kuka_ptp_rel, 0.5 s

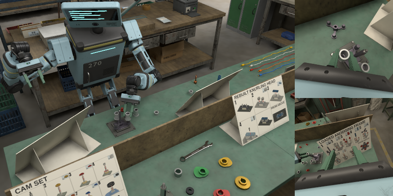R joints 44 69 36 126 81 -101 -159, 410 -462 389, 78 7 -63, 9 -100 0, 54. L joints 66 13 -49 105 -147 77 16, 544 -34 97, 49 -49 -72, -70 -72 0, 29. Torso joints 431. Base. Camera 1640 -552 1130, -69 41 -60, 51 86 0

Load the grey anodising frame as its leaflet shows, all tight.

L: PTP_REL {A1 -2.26, A2 0.56, A3 -1.08, A4 -1.78, A5 -1.43, A6 -3.73, A7 -0.90}
L: GRIP(0.0)
